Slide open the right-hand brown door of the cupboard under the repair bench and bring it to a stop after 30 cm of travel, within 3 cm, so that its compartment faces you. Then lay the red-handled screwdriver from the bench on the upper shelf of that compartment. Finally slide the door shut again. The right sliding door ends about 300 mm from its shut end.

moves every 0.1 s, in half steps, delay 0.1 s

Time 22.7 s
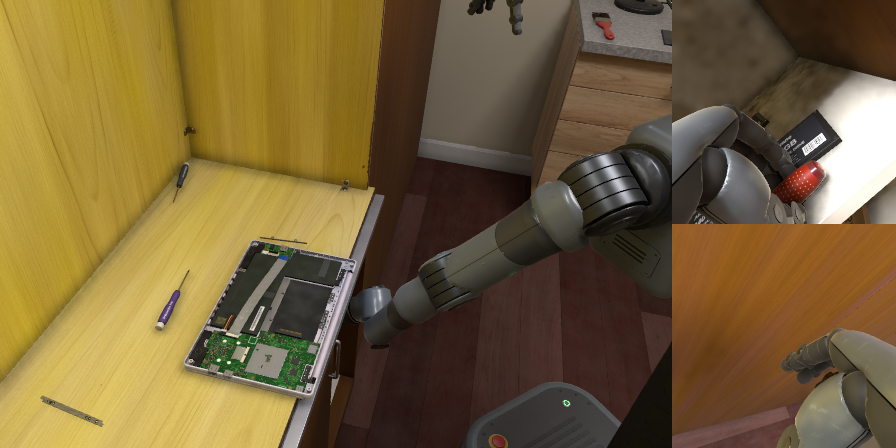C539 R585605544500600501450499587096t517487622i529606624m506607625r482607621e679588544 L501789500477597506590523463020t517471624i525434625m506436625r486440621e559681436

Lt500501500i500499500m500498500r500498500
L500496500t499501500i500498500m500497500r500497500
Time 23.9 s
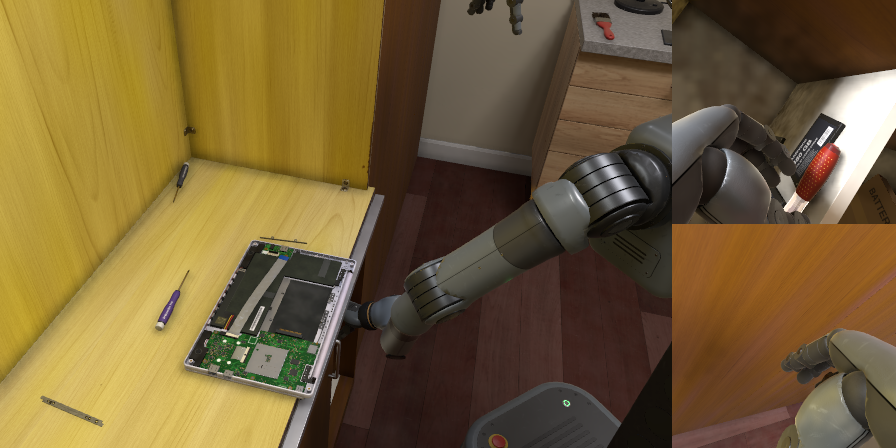C539 R585605544500600501450499586096t517487622i529606624m506607625r482607621e679588544 L509781492456590499572535440034t517479624i526429625m506428625r485428621e551676424

L522492469485522524500e493494487
L521492465485524524500e491492488
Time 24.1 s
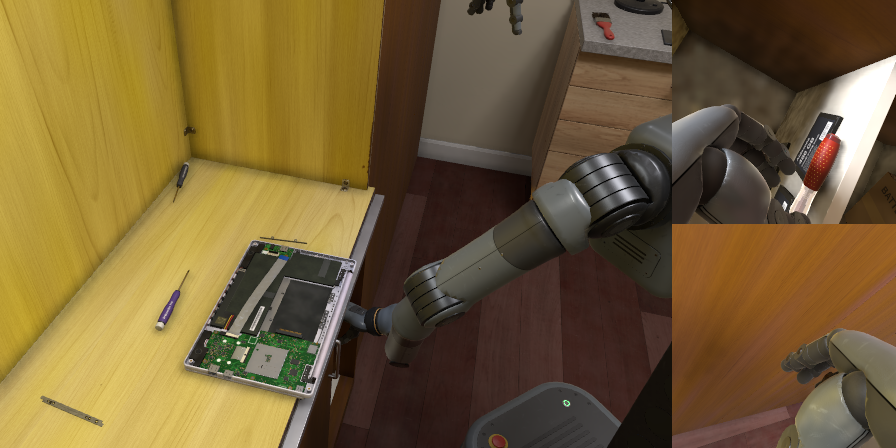C539 R585605544500600501450499586096t517487622i529606624m506607625r482607621e679588544 L511780489447585497564537432035t517479624i526428625m506428625r485428621e551676422

L521488465483524524500
L522486461485522524500
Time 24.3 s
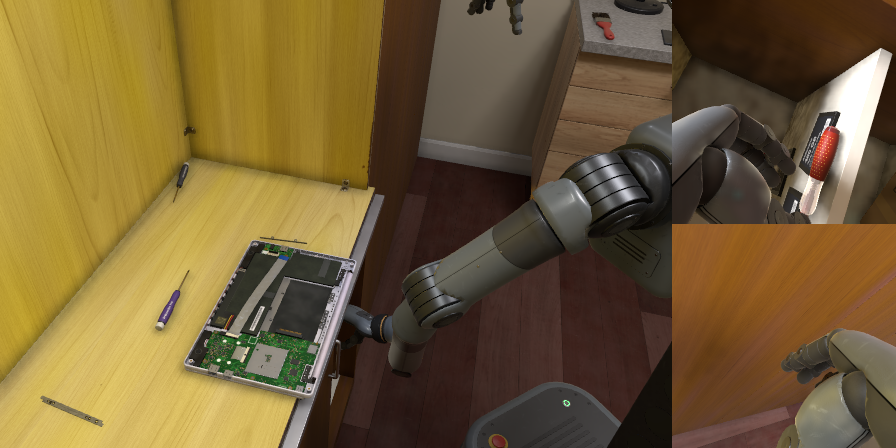C539 R585605544500600501450499586096t517487622i529606624m506607625r482607621e679588544 L513779484437578497551538423035t517479624i526428625m506428625r485428621e549674419

L522482459485522526500
L525478456485522526500
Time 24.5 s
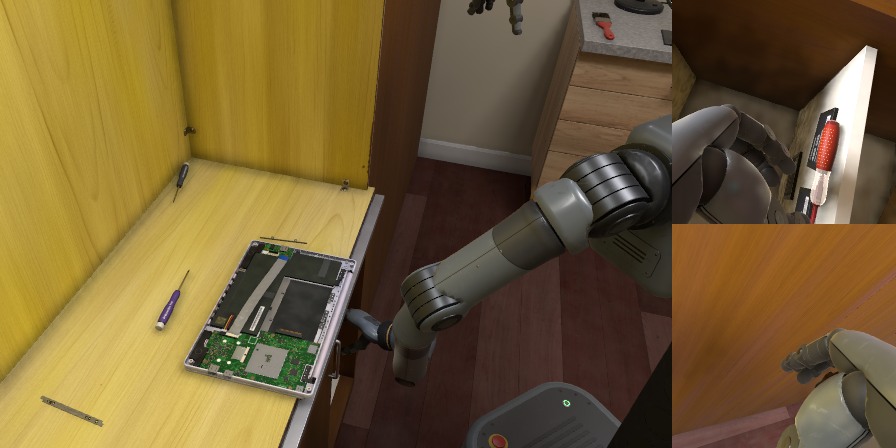C539 R585605544500600501450499586096t517487622i529606624m506607625r482607621e679588544 L516776480430571499540538417035t517479624i526428625m506428625r485428621e548673417

L527474453485522524500
L527472451485522524500
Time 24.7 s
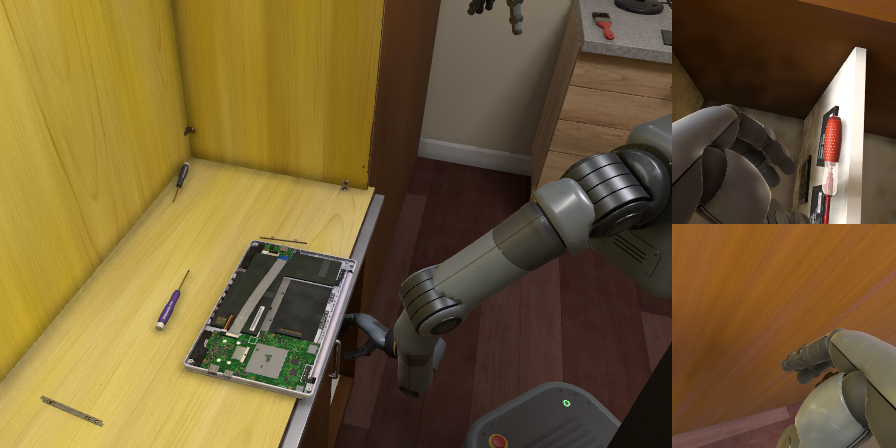C539 R585605544500600501450499586096t517487622i529606624m506607625r482607621e679588544 L518774476425566500532537413035t517479624i526428625m506428625r485428621e548672415

L527470451485522526500
L526470450485524526500e486478481
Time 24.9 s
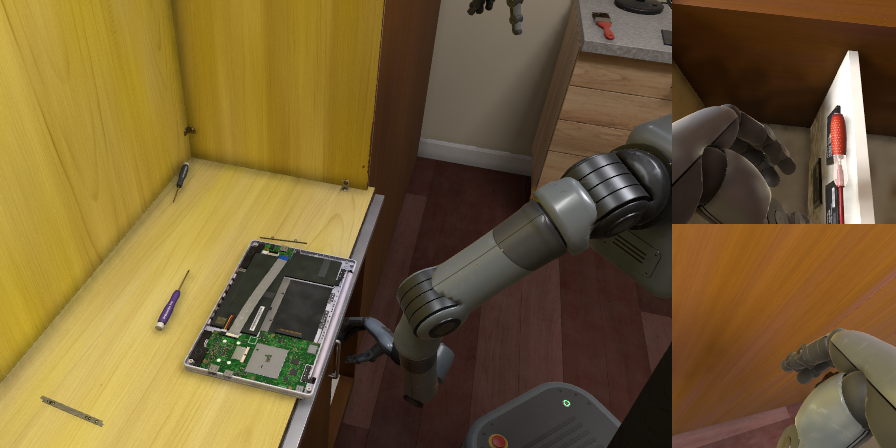C539 R585605544500600501450499587096t517487622i529606624m506607625r482607621e679588544 L521771471419559503521534408035t517479624i526428625m506428625r485428621e547670412

L524468450485524526500
L523470452483522526500
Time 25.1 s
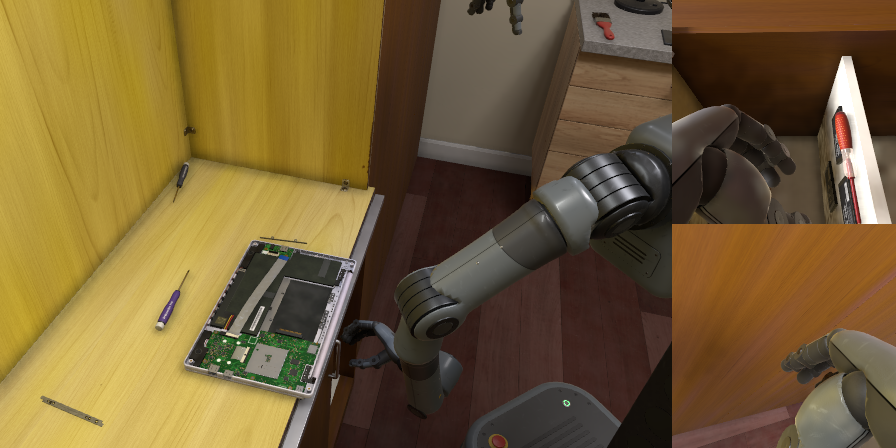C539 R585605544500600501450499587096t517487622i529606624m506607625r482607621e679588544 L523767465414551508509530405035t517479624i526428625m506428625r485428621e545668409

L523474452483522524500
L517474454485522524500
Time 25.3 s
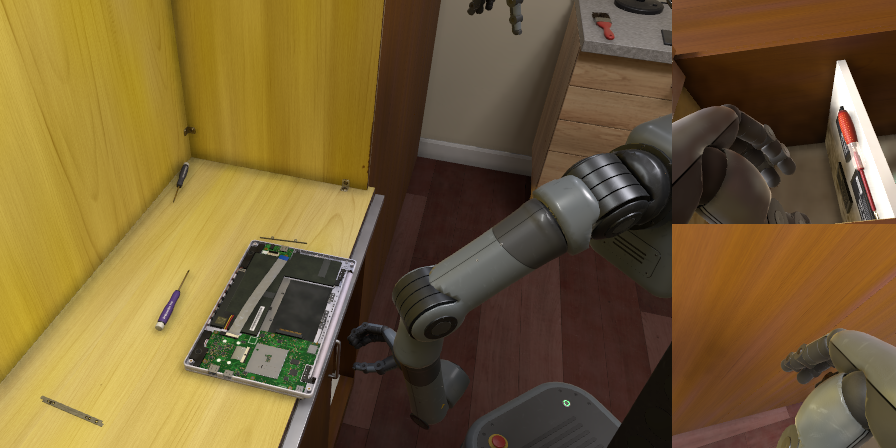C539 R585605544500600501450499587096t517487622i529606624m506607625r482607621e679588544 L527762459410542514496522403035t517479624i526428625m506428625r485428621e543664406

L513476454485522526500
L505478458485522526500
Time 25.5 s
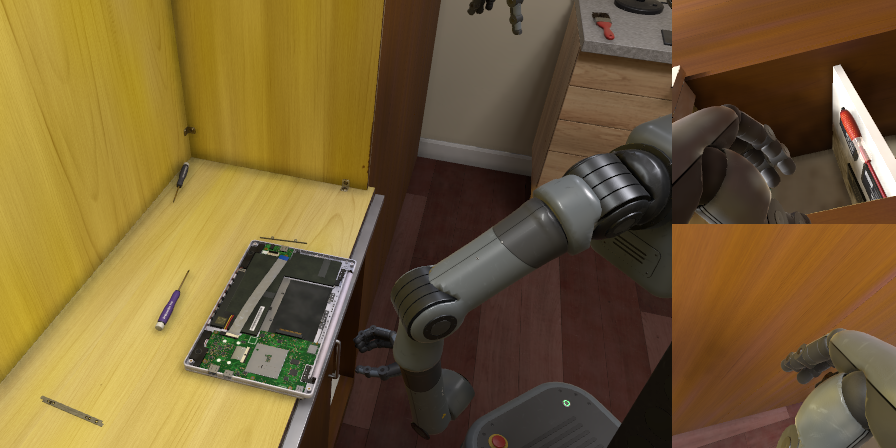C539 R585605544500600501450499587096t517487622i529606624m506607625r482607621e679588544 L528760455408536518488517402035t517479624i526428625m506428625r485428621e543663405

L496480462487522523500
L484484471488518521500
